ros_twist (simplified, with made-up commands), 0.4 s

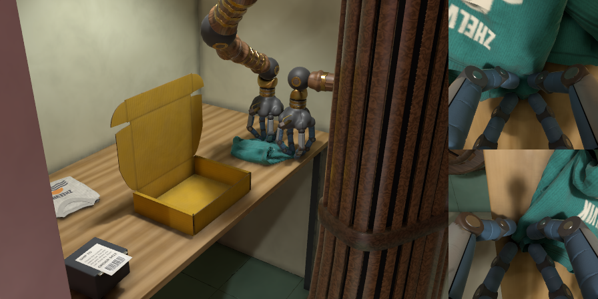R 481 -123 20, 1 0 -100, 96 -28 1, 31, tips 0 -27 178, 20 1 175, 0 24 177, -26 0 178. L 643 -97 18, 0 1 -100, 29 96 1, 27, tips 0 22 176, 21 0 176, 0 -24 177, -24 0 177. Base. Camera -875 864 829, 80 -41 -43, -46 -89 -1

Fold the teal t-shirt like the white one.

right_twist: {linear: {x: 0.000, y: 0.000, z: 0.002}, angular: {x: 0.00, y: 0.00, z: 0.00}}
right_gripper: {position: 0.047}
right_thumb: {thumb_x: 0.000, thumb_y: 0.000, thumb_z: 0.000}
right_index: {index_x: 0.023, index_y: -0.002, index_z: 0.005}
right_middle: {middle_x: 0.000, middle_y: 0.010, middle_z: 0.001}
right_ring: {ring_x: 0.000, ring_y: 0.000, ring_z: 0.000}
left_twist: {linear: {x: 0.002, y: -0.002, z: 0.009}, angular: {x: 0.00, y: 0.00, z: 0.00}}
left_gripper: {position: 0.032}
left_thumb: {thumb_x: 0.000, thumb_y: 0.000, thumb_z: 0.000}
left_index: {index_x: 0.000, index_y: 0.000, index_z: 0.000}
left_middle: {middle_x: 0.000, middle_y: 0.000, middle_z: 0.000}
left_ring: {ring_x: 0.000, ring_y: 0.000, ring_z: 0.000}
cmd_vel: {linear: {x: 0.000, y: 0.000}, angular: {z: 0.000}}
